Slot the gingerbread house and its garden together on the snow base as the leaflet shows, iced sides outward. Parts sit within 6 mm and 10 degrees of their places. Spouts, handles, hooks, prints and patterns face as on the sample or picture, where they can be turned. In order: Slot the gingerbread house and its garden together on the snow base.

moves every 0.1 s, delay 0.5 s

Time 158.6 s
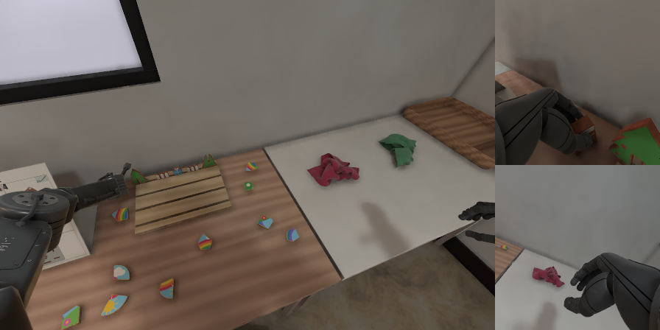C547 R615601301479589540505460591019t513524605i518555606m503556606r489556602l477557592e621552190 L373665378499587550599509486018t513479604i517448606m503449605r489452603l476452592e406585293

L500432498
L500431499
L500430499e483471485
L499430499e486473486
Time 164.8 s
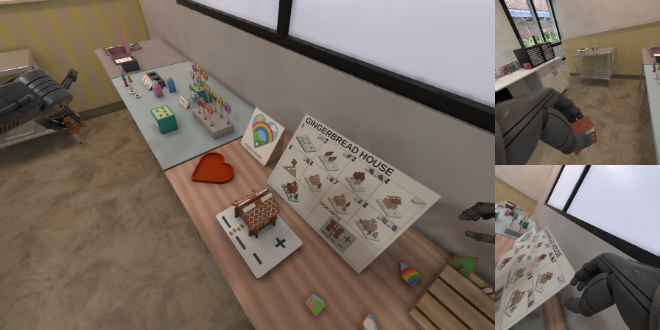C547 R615601301479589540505460591019t513524605i518555606m503556606r489556602l477557592e621552190 L374588378499587550599509486019t512480605i518448606m504449605r489452603l476452592e383549277

L534505490500518500500
L536506490500520500500
L536507490500520500500t502485496i499509497
L537507490500521499500
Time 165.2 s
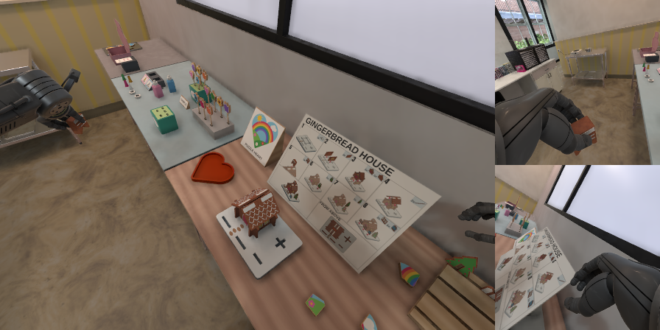C547 R615601301479589540505460591019t513524605i518555606m503556606r489556602l477557592e621552190 L379587376504587550597509477019t512480605i518448606m504449605r489452603l476452592e382549276

L537508490500521499500
L538508490500521499500
L537508490500520500500
L537509490500520500500
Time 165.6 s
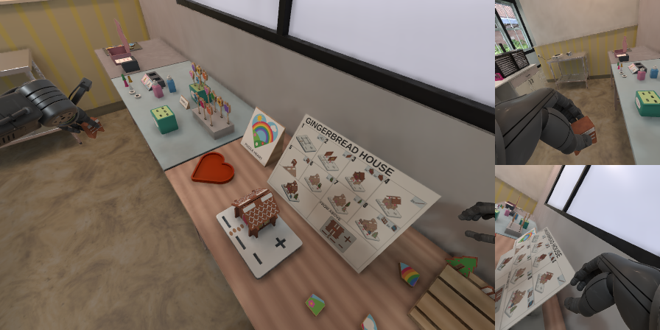C547 R615601301479589540505460591019t513524605i518555606m503556606r489556602l477557592e621552190 L391589374514587548590509457019t512480605i518448606m504449605r489452603l476452592e380550271

L537509490500520500500e500499497
L537509490500521500500
L537509490500521499500
L537510490500521499500t499485496m499501500
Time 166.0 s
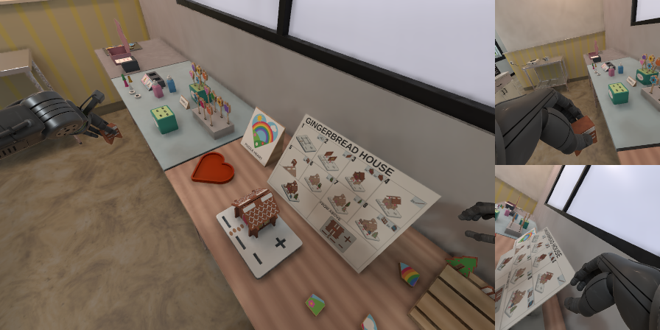C547 R615601301479589540505460591019t513524605i518555606m503556606r489556602l477557592e621552191 L404592370526587543577509436018t514480605i518448606m504449605r489452603l476452592e378552268

L538509491500521499500
L538509491500521500500
L538510491500521500500
L537510490500521500500
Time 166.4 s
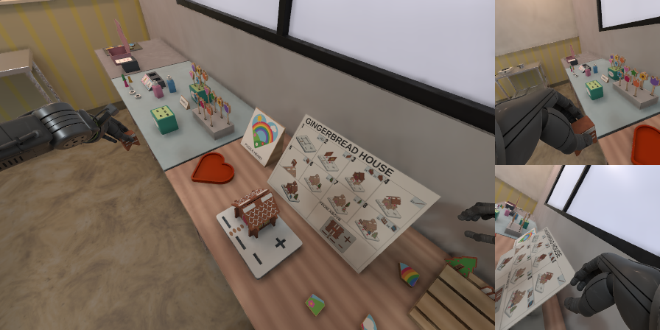C547 R615601301479589540505460591019t513524605i518555606m503556606r489556602l477557592e621552191 L417595367535587536559509420018t514480605i518448606m504449605r489453603l476452592e378552267

L537510491500520500500
Re499500500 L537510491500520500500e507497513
L537510491500520500500
L538510491500521500500
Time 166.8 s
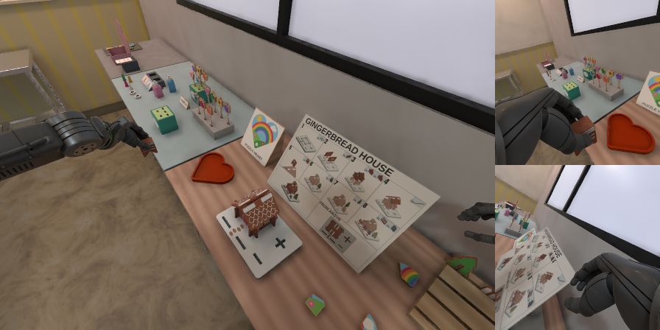C547 R615601301479589540505460591019t513524605i518555606m503556606r489556602l477557592e621552191 L430599364543587526537509408018t513480605i518448606m503449606r489452603l476452592e378553268

L538510491500521499500
L538511490500521499500
L538510491500520499500
Re499500500 L536510491501520500500e514498521
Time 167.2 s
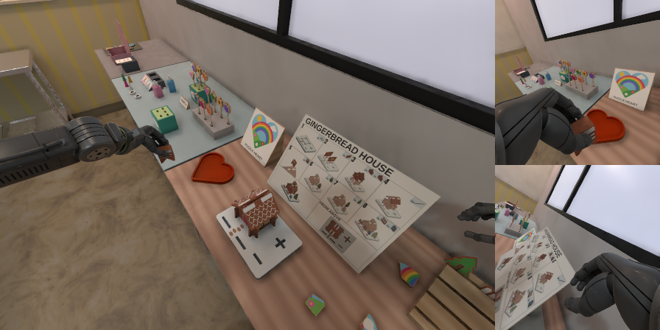C547 R615601301479589540505460591019t513524605i518555606m503556606r489556602l477557592e621552191 L444603361547587515514509401018t513480605i518448606m503449606r489452603l476452592e380554272

L534510491500519500500e515499521
L532509492500518500500e516498520
L532509492500517500500
L532509492500517500500
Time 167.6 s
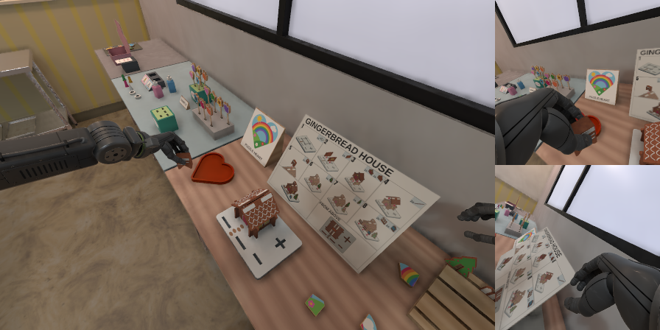C547 R615601301479589540505460591019t513524605i518555606m503556606r489556602l477557592e621552191 L457607358550587502489509401018t513480605i518448606m503449606r489452603l476452592e383553278

L532510492500517500500
L533510492500518499500
L534511491501519499500
L536511491501520500500
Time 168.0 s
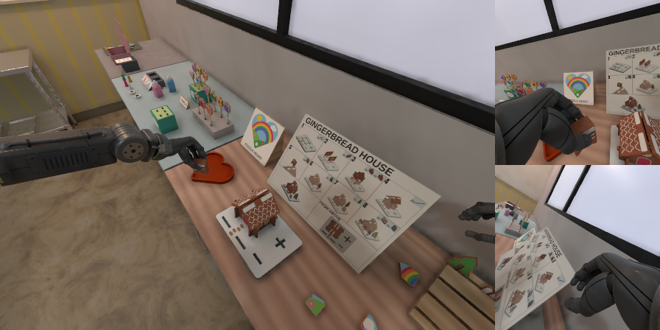C547 R615601301479589540505460591019t513524605i518555606m503556606r489556602l477557592e621551190 L469610355549587491468509406018t513480605i518448606m503449606r489452603l476452592e388552285

L537511491501520500500
L537512491500520500500
L536513491500520499500
L536514491500519499500t498485496e532519518
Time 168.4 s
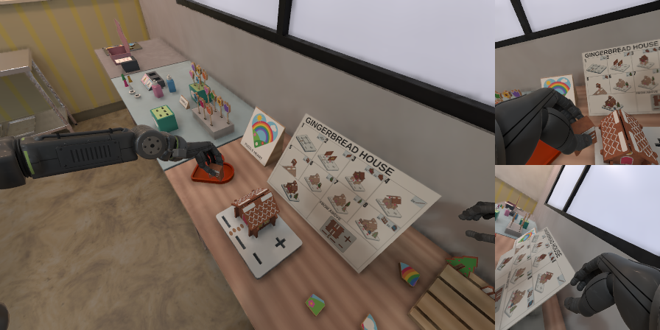C547 R615601301479589540505460591019t513524605i518555606m503556606r489556602l477557592e621551190 L480613352546587481449509415018t513480605i518448606m503449606r489452603l476452592e394555292

L535514491500519500500
L532515492500517500500
L527515493501516500500
L519515494501512499500
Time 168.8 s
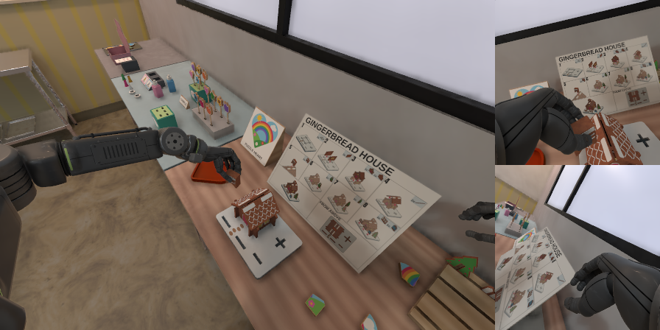C547 R615601301479589540505460591019t513524605i518555606m503556606r489556602l477557592e620551190 L493617349540587471430509429018t513480605i518448606m503449606r489452603l476452592e402562298

L512514495500508500500
L506511497500504500500
L501507499
L499503499
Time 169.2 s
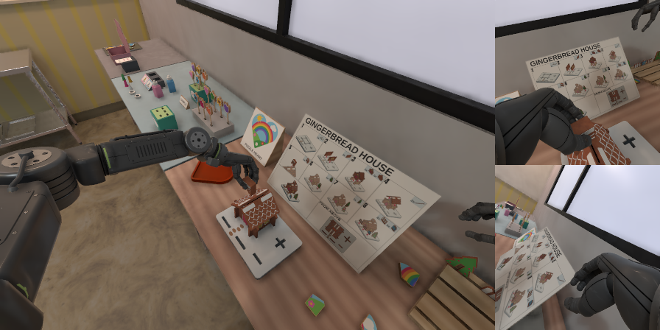C547 R615601301479589540506460591019t513524605i518555606m503556606r489556602l477557592e620552190 L504623346533587462416509447018t512480605i518448606m503449606r489452603l476452592e413569304

hold
L499500499
hold
hold
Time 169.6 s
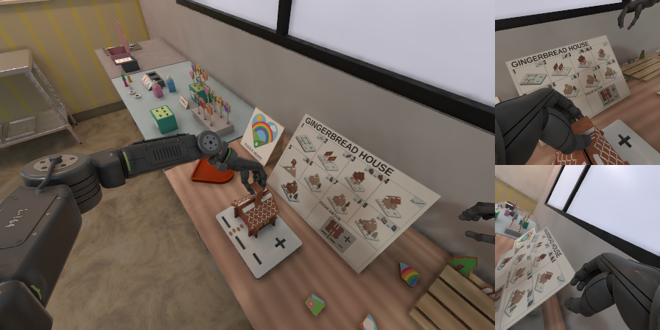C547 R615601301479589540505460591019t513524605i518555606m503556606r489556602l477557592e620552190 L509628345529587459411509455018t512480605i518448606m503449606r489452603l476452592e420574306

L499500499
L498502499500500498500
L498504500499500497500
L497506500
L498506500t500485496m501502499
L499506499
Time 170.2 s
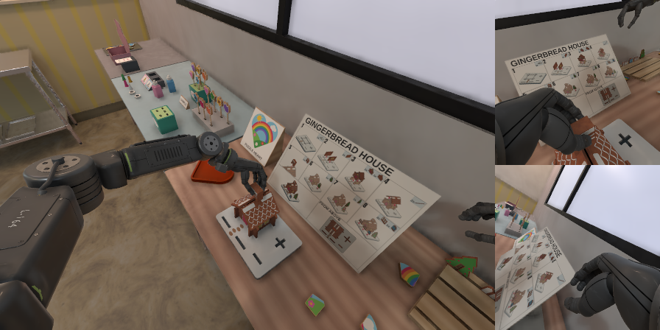C547 R615601301479589540505460591019t513524605i518555606m503556606r489556602l477557592e620552190 L509628345529587460411509455018t512480605i518448606m503449606r489452603l476452592e421575306

L499505498
L499505499
L499506499
L499506499
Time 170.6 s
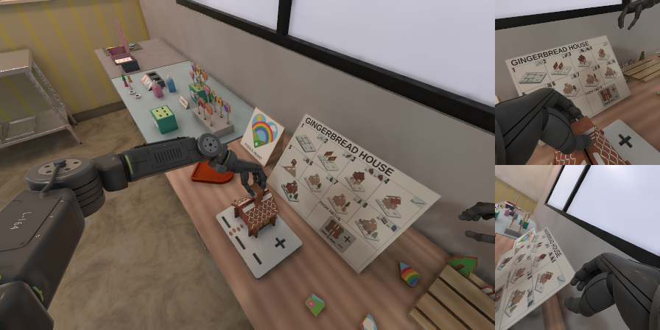C547 R615601301479589540505460591019t513524605i518555606m503556606r489556602l477557592e620552190 L509630345532586459411511455018t512480605i518448606m503449606r489452603l476452592e421577306

L499506499
hold
hold
hold
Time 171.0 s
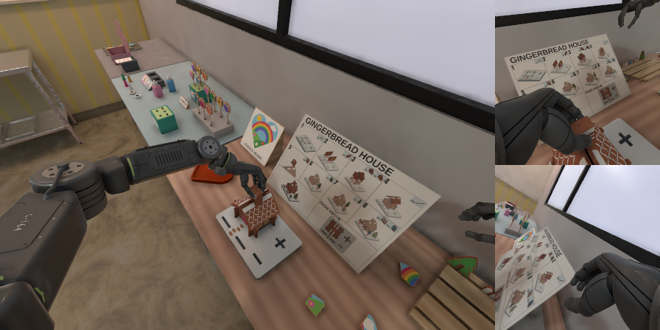C547 R615601301479589540505460591019t513524605i518555606m503556606r489556602l477557592e620552190 L509632345532585459412511455018t512480605i518448606m504449605r489452603l476452592e421578305

R500498499t500498500i499501500m500501500r500502500l500502500 Lt500489498i500507498r501502499
R501497498498501499500t500493500i499507500m500507500r500507500l500507500 L499499498t500496500i500502500m500501500r500501500
R506497495496502498500t500492500i500508500m500508500r500508500l500508500 Lt500501500i500499500m500499500r500499500l500499500
R510498490493503497500 Lt500501500i500499500m500498500r500499500l500498500
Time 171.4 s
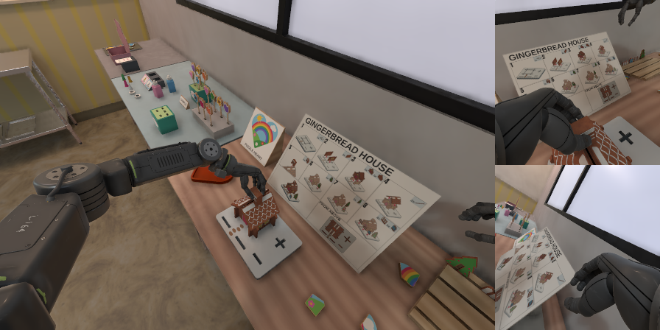C547 R615601301479589540505460591019t513524605i518555606m503556606r489556602l477557592e620552190 L509634345532585459411511455018t512480605i518448606m504449605r489452603l476452592e422579305

R516500484490505495500 L499499499t500501500i500498500m500498500r500498500l500497500
R520504478487506494500 Lt500502500i500498500m500497500r500497500l500497500
R523508473486507493500 L499496499t500505499i500493499m500493500r500493500l500494500
R524512470486508493500 L499493499t500509499i500488499m500488500r500484499l500485500
R524515466486508493500e493483493 L498486499i500488500m500488500r501487499l500486500e497490503
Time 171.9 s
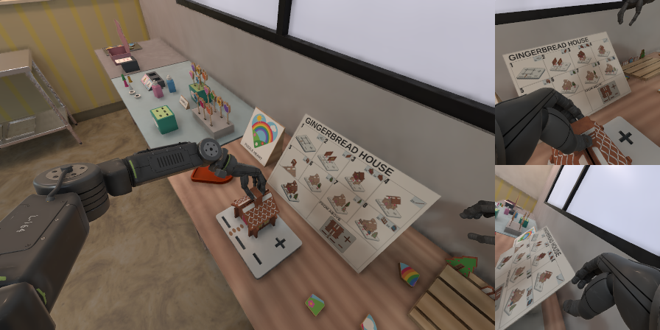C547 R616600300480590539506462592030t513518605i517561606m503561606r489561602l477563592e620550190 L509634345532586459411511455020t513481605i518447606m504449606r489451603l477452592e422579305

R523518464485509493500e493485494 L497480499t500503500r501490499l500489500e495486503
R523519462485509492500 L493472500501498500500m500496500r500495500l501493499
R522521462485510492500 L487468500501496499500r500497500
R520522462485510491500 L479469502502494499500
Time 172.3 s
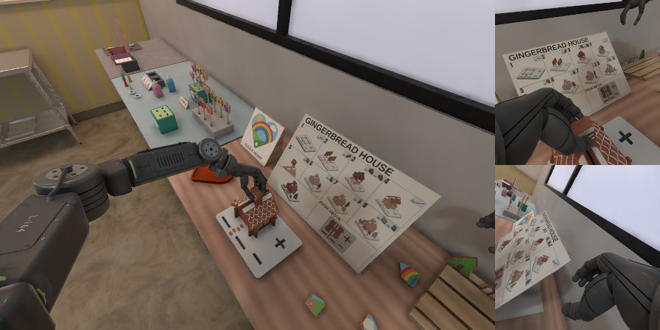C547 R623602294487595527510474596036t513516605i518563606m503564606r489564602l477566592e619543189 L509633345532585459411511455027t513484605i518444606m504445605r489447603l477448592e422579305

R518523462486510491500 L471472502503492499500l500499500
R517524463486510491500 L464477503504490499500
R518524464487510491500 L459479504504489499500e464483481
R522525466488510490500e501512497 L456482504504488499500
